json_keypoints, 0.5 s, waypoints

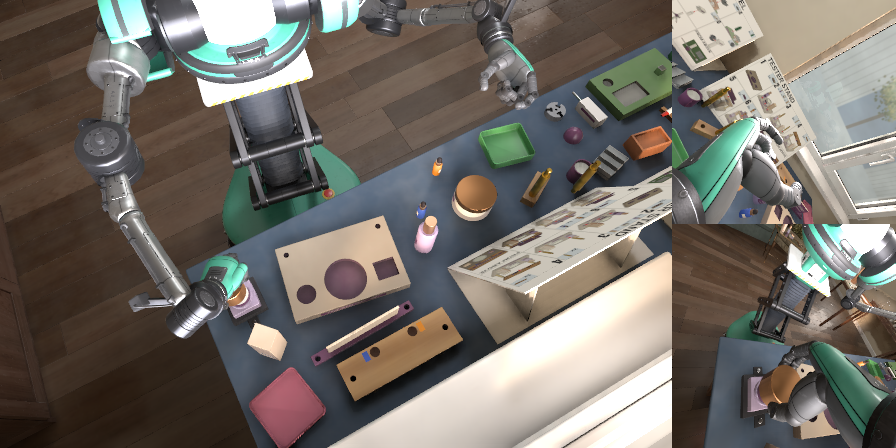R 563 -182 120, 3 -1 -100, -93 38 -4, 51, tips 15 14 124, 24 79 125, 5 80 125, -10 43 56, -22 41 51. L 415 445 275, 67 -74 5, -72 -65 24, 42, tips 15 -7 122, 16 -83 117, 6 -44 74, -10 -40 66, -21 -39 60. Base. Camera 902 -12 1026, -40 8 -91, 30 95 -5
{"right": {"points": [559.1, -180.7, 240.1, 596.0, -195.3, 121.4, 530.3, -168.6, 118.9], "thumb": [14.8, 13.5, 124.4], "index": [24.3, 78.6, 125.0], "middle": [5.3, 80.3, 125.3], "ring": [-9.6, 42.8, 56.0], "little": [-21.6, 41.4, 51.4]}, "left": {"points": [333.6, 533.5, 268.9, 392.2, 425.1, 282.0, 437.0, 465.1, 267.5], "thumb": [15.4, -6.6, 121.8], "index": [15.7, -83.0, 117.3], "middle": [6.1, -43.8, 74.4], "ring": [-9.6, -40.4, 66.2], "little": [-21.2, -39.0, 59.9]}, "base": [0.0, 0.0, 0.000]}

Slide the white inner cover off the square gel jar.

{"right": {"points": [508.5, -253.0, 244.7, 571.9, -269.3, 140.3, 523.0, -248.7, 122.4], "thumb": [14.8, 34.5, 120.4], "index": [23.1, 68.0, 123.5], "middle": [6.3, 68.3, 122.3], "ring": [-9.7, 43.1, 55.8], "little": [-20.9, 40.5, 52.1]}, "left": {"points": [373.7, 420.1, 260.0, 428.5, 312.7, 244.7, 458.5, 335.5, 239.2], "thumb": [16.5, -22.6, 105.9], "index": [16.8, -70.4, 107.0], "middle": [5.9, -43.5, 74.9], "ring": [-9.8, -40.1, 66.7], "little": [-21.0, -38.8, 60.1]}, "base": [0.1, -0.1, 0.000]}
